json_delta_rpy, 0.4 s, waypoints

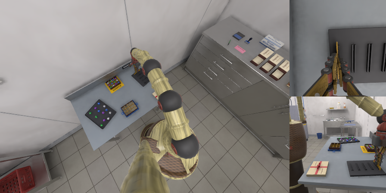R 686 463 41, -1 0 -100, -53 -85 0, 1. Base. Camera 36 213 998, 35 8 -93, 24 -97 0

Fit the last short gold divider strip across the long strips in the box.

{"arm": {"position": {"x": -4.9, "y": -1.3, "z": 19.7}, "rotation": {"roll": -0.1, "pitch": 0.1, "yaw": 1.0}, "grip": 0.00}, "base": {"forward": 0.1, "left": 0.0, "turn_left": 0.0}}
